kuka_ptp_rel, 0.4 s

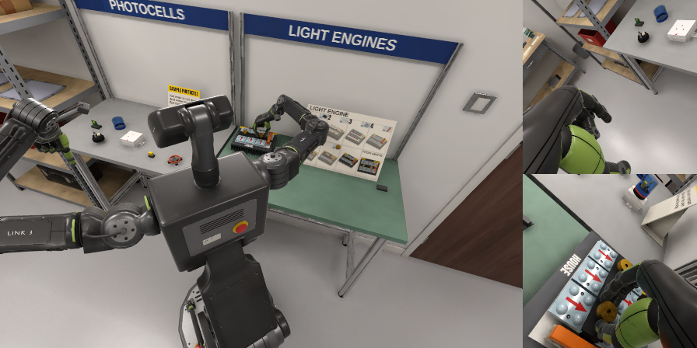R joints 79 68 -82 64 119 -66 -62, 521 -463 80, -1 -1 -100, 65 76 -1, 21, tips 15 30 124, 24 66 125, 6 67 125, -10 40 65, -22 39 58. L joints 144 74 -105 123 89 -98 63, 379 331 334, 0 0 -100, -95 -32 1, 36, tips 15 -12 124, 15 -82 125, 6 -43 74, -10 -40 66, -22 -39 59. Torso joints 426. Base. Camera -421 117 870, 60 -38 -70, -49 -87 5

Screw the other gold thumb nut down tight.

R: PTP_REL {A1 1.90, A2 7.35, A3 -4.65, A4 19.62, A5 -27.60, A6 16.37, A7 53.66}
R: GRIP(5.2)
R: SET_thumb({thumb_x 0.6, thumb_y 3.1, thumb_z -1.2})
R: SET_index({index_x -0.1, index_y -3.0, index_z -0.6})
R: SET_middle({middle_x 0.0, middle_y -1.4, middle_z -0.6})
R: SET_ring({ring_x 0.0, ring_y 0.0, ring_z -2.6})
R: SET_little({little_x 0.3, little_y 0.6, little_z -2.3})
L: PTP_REL {A1 -0.15, A2 -0.16, A3 -0.08, A4 -0.18, A5 -0.08, A6 0.15, A7 -0.02}
L: GRIP(36.1)
